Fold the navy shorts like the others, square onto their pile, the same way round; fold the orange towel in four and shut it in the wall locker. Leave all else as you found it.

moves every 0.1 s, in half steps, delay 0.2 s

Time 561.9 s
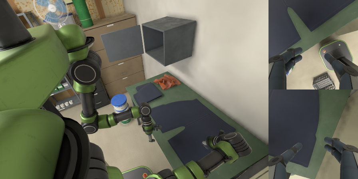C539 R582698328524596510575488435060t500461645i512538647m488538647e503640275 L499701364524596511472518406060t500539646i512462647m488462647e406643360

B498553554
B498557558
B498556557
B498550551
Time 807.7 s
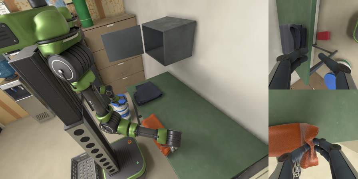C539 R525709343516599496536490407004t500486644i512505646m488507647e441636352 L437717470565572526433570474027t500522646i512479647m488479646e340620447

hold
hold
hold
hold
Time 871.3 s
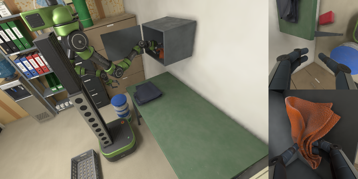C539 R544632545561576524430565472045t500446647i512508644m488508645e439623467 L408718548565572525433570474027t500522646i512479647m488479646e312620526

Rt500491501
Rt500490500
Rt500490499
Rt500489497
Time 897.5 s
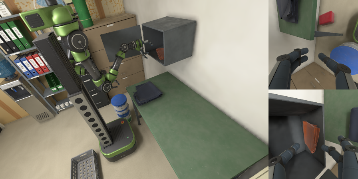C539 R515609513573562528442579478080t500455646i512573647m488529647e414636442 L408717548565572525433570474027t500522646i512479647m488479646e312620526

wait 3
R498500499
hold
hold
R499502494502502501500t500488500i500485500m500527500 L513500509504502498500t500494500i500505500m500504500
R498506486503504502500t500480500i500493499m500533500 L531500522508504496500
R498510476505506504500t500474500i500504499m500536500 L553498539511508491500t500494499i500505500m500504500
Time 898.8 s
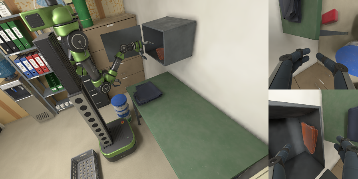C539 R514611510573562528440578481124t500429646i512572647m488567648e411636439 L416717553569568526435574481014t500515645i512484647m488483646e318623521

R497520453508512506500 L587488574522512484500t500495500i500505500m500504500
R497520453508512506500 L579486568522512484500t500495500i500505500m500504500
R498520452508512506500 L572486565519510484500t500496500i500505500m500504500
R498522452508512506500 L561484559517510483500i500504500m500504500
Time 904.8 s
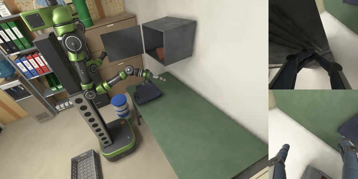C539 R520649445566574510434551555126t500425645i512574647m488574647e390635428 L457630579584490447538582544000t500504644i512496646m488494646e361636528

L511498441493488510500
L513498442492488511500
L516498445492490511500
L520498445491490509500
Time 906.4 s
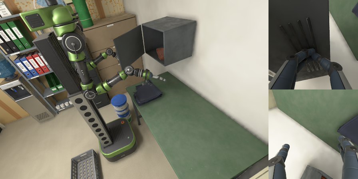C539 R520649445566574510434551555126t500425645i512574647m488574647e390635428 L471630543596502471508594532000t500504644i512496646m488494646e337632525

L526498447490488507500t500499499
L526498447490488507500
L528498448491488506500
L528498451491488506500
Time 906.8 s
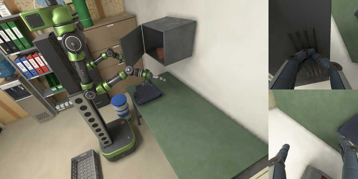C539 R520649445566574510434551555126t500425645i512574647m488574647e390635428 L475630533598506479500596527000t500504644i512496646m488494646e339633534

L531500454492488504500
L533498455490488503500
L536500457490488503500
L541498461492488501500
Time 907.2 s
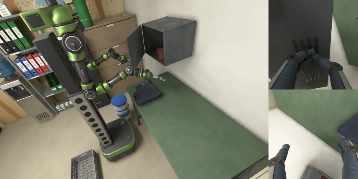C539 R520649445566574510434551555126t500425645i512574647m488574647e390635428 L481630525599508486495598522000t500504644i512496646m488494646e346635537

L546500464492488501500
L546498467493488500500
L548498471492488501500
L548498471493488500500
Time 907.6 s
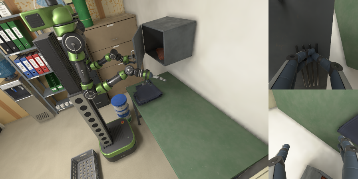C539 R520649445566574510434551555126t500425645i512574647m488574647e390635428 L487630519599508492493598517000t500504644i512496646m488494646e353636538

L549498474493488500500
L549498474493488500500
L551498478493488500500
L551498481493486500500
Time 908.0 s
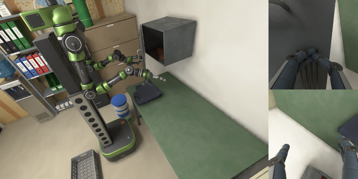C539 R520649445566574510434551555126t500425645i512574647m488574647e390635428 L496630514600508499492599512000t500504644i512496646m488494646e364637535

L552498483493486500500
L552498483494488498500
L551498488494488498500
L547500490496490499500
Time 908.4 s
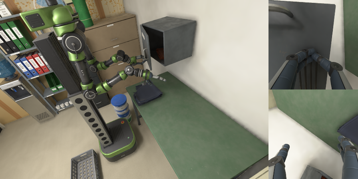C539 R520649445566574510434551555126t500425645i512574647m488574647e390635428 L506630511599508507491599506000t500504644i512496646m488495646e376636531

L542498494496490499500
L536498494497492498500
L532498496497492498500
L528498498497492498500
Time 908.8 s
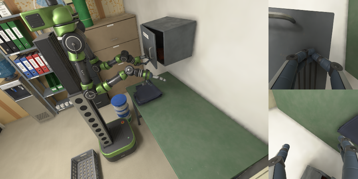C539 R520649445566574510434551555126t500425645i512574647m488574647e390635428 L515630509599508513492600503000t500504644i512496646m488495646e384634528

L523500499
L520498500498496499500
L514500501498496499500
L510498500
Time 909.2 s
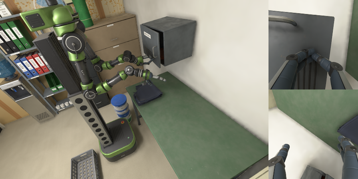C539 R520649445566574510434551555126t500425645i512574647m488574647e390635428 L520630509598507517493600501000t500504644i512496646m488495646e389633526

L504498501
hold
hold
hold
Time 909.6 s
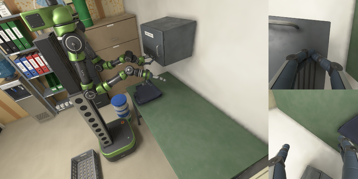C539 R520649445566574510434551555126t500425645i512574647m488574647e390635428 L522630509598506519494600501000t500504644i512496646m488495646e390633526

hold
hold
L496498502
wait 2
L500498503
L505498506
L510498507
L510498507
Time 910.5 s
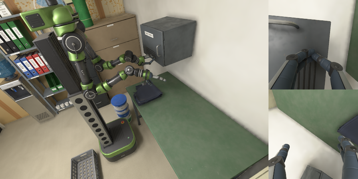C539 R520649445566574510434551555126t500425645i512574647m488574647e390635428 L522630509598506519494600501000t500504644i512496646m488495646e390633526

L511498505
L509498504
L509500504
L506500505
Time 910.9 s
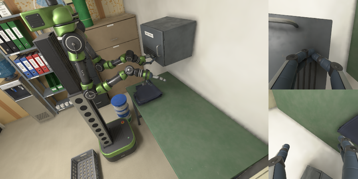C539 R520649445566574510434551555126t500425645i512574647m488574647e390635428 L525630510598506519494600501000t500504644i512496646m488495646e392632526

L505498504
L506498505
L508498506
L508500506m500499501
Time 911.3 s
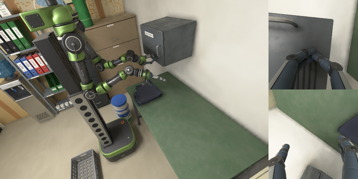C539 R520649444566574510434551555126t500425645i512574647m488574647e390635428 L526630510598506519494600501000t500505644i512496646m488495645e393632526

hold
L508502506
hold
Lt500498500
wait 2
L499502504t500504502i500495502m500492504
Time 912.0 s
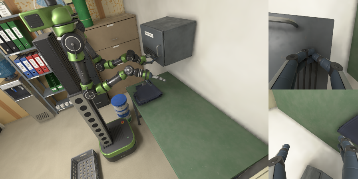C539 R520649444566574510434551555126t500425645i512574647m488574647e390635428 L526630510598506519494600501000t500505645i512496646m488496644e394632526

L489502502t500528507i500472507m500469509
L475502497t500558504i500449505m500451507
L462498494500498500500t500560499i500439498m500435501
L452496492t500543494i500454494m500438494
L443500490499498502500t500522494
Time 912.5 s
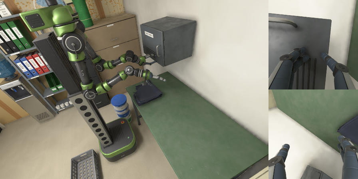C539 R520649445566575510434551555126t500425645i512574647m488574647e390635428 L524630510598506519493600501060t500543652i512462654m488470652e392632526

L435502490500498503500t500509497m500488496
L435502490m500501500
L438502494500498503500i500499499
L439504495498498503500
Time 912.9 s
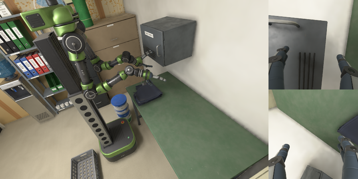C539 R520649445566574510434551555126t500425645i512574647m488574647e390635428 L515631508598507520492600500126t500575646i512427647m488423646e386634527

L443504500498498503500
L443506500498498506500
L443510503498498506500
L442510505499496509500
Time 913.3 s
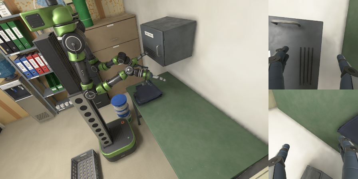C539 R520649445566574510434551555126t500425645i512574647m488574647e390635428 L504632508597510521490599499126t500575646i512426647m488426646e377636530

L442512507499496509500
L443514510497496510500
L445516514497498510500
L444518516495498511500
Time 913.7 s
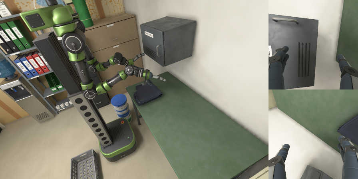C539 R520649445566574510434551555126t500425645i512574647m488574647e390635428 L495634508596515523485599498126t500575646i512426647m488426646e372636532

L444518519496498512500
L446520520495496514500
L450520521495496514500
L456518520495496514500
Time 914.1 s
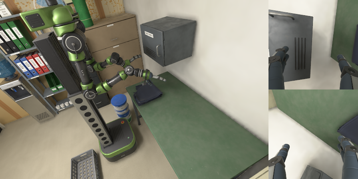C539 R520649445566574510434551555126t500425645i512574647m488574647e390635428 L486637511595522524478598496126t500575646i512426647m488426646e365637535

L463516517
L472510514497498508500
L481508509
hold
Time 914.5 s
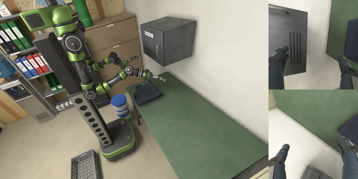C539 R520649445566574510434551555126t500425645i512574647m488574647e390635428 L479641515592530525471596493126t500575646i512426647m488426646e359636538

hold
L497498500
hold
hold
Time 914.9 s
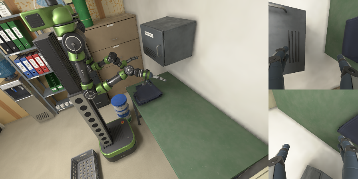C539 R520649445566574510434551555126t500425645i512574647m488574647e390635428 L478641515592531525470595492126t500575646i512426647m488426646e359636538

hold
hold
hold
hold
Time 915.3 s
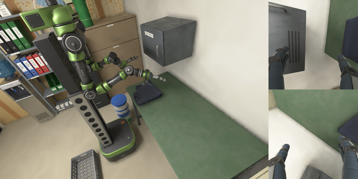C539 R520649445566574510434551555126t500425645i512574647m488574647e390635428 L478641515592531525470595492126t500575646i512426647m488426646e359636538

hold
hold
hold
hold
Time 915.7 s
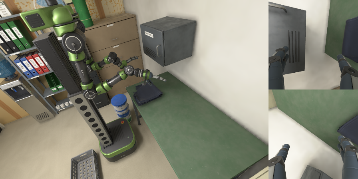C539 R520649445566574510434551555126t500425645i512574647m488574647e390635428 L478641515592531525470595492126t500575646i512426647m488426646e359636538

done
